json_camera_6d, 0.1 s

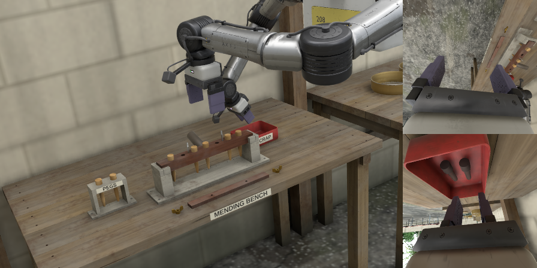R 180 -67 2022, 55 61 57, -53 -28 80, 34. L 12 -79 1258, 13 91 40, -49 -29 82, 94. Base. Camera 862, -13 -91 -39
{"right": {"position": [0.180, -0.067, 2.022], "rotation": [-0.647, 0.743, -0.171, -0.529, -0.276, 0.803], "gripper": 0.034}, "left": {"position": [0.012, -0.079, 1.258], "rotation": [-0.861, 0.298, -0.413, -0.493, -0.288, 0.821], "gripper": 0.094}, "base": [0.000, 0.000, 0.000]}

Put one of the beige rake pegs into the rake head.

{"right": {"position": [0.155, -0.103, 1.993], "rotation": [-0.715, 0.659, -0.234, -0.521, -0.279, 0.807], "gripper": 0.034}, "left": {"position": [0.012, -0.080, 1.259], "rotation": [-0.861, 0.298, -0.413, -0.493, -0.288, 0.821], "gripper": 0.094}, "base": [0.000, 0.000, 0.000]}
